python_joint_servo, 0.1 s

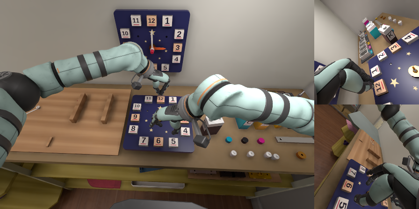R joints 66 45 -55 129 88 -84 47, 369 -9 137, -1 -1 -100, 35 94 -1, 47, tips 13 14 104, 18 87 105, 4 60 105. L joints 80 40 -68 83 106 -60 -1, 551 11 101, 0 0 -100, -32 95 0, 0, tips 12 -33 105, 17 -40 105, 3 -41 105. Torso joints 225. Base. Head 3 44. Camera 152 4 541, 61 4 -79, 5 -100 -1
right.servo_j([1.149, 0.790, -0.952, 2.258, 1.532, -1.457, 0.814])
right.gripper.move(0.047)
right.move_thumb(0.013, 0.014, 0.104)
right.move_index(0.018, 0.087, 0.105)
right.move_middle(0.004, 0.060, 0.105)
left.servo_j([1.389, 0.698, -1.186, 1.456, 1.856, -1.053, -0.009])
left.gripper.move(0.000)
left.move_thumb(0.012, -0.033, 0.105)
left.move_index(0.017, -0.040, 0.105)
left.move_middle(0.003, -0.041, 0.105)
torso.move(0.225)
base.move(0.000, 0.000, 0.000)
head.move(0.049, 0.766)

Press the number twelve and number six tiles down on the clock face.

right.servo_j([1.084, 0.711, -1.011, 2.226, 1.389, -1.433, 0.808])
right.gripper.move(0.043)
right.move_thumb(0.013, 0.017, 0.104)
right.move_middle(0.004, 0.055, 0.105)
left.servo_j([1.369, 0.692, -1.195, 1.456, 1.812, -1.024, 0.007])
left.move_thumb(0.013, -0.038, 0.104)
left.move_index(0.017, -0.039, 0.104)
left.move_middle(0.003, -0.040, 0.105)
head.move(0.050, 0.765)
